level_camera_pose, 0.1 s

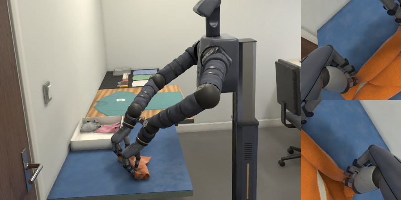R -173 708 1629, 5 100 3, -84 6 -55, 1, tips 15 33 125, 21 49 125, 4 51 125, -13 47 121, -27 49 109. L -119 711 1474, 5 100 1, 100 -5 7, 0, tips 14 -35 125, 20 -50 126, 3 -49 125, -13 -47 122, -28 -49 109. Base. Camera 748, -1 26 97, 100 6 0
R457677657505600503416506445001t500500500i500500500m500500500r500500500l500500500 L470678619505600501600495507000t500500500i500500500m500500500r500500500l500500500 B500500500

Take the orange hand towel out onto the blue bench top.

R456678656504600503417505445000t501521493i499490496m500494497 L470679617505600501600495508000t503481493i500513495m501504498
